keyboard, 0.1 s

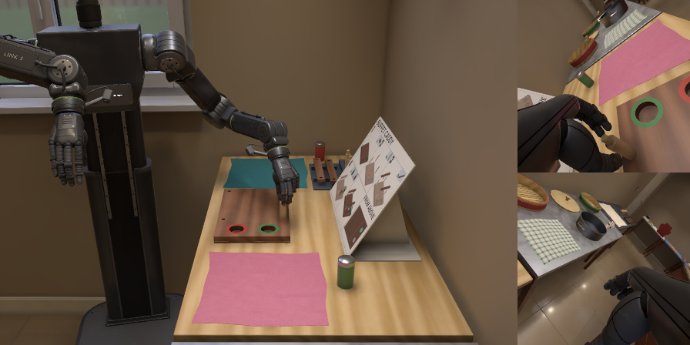R -375 372 936, 0 100 0, 18 0 -98, 81, tips 13 -10 103, 18 89 104, 3 90 105, -11 90 102, -24 88 86. L 56 614 1290, 2 100 -6, -33 7 94, 30, tips 13 -18 105, 20 -61 106, 6 -61 106, -9 -34 55, -18 -33 49. Base. Camera 700, -1 38 92, 100 2 0

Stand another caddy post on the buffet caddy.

L> d8 r10 w12 q3 z2
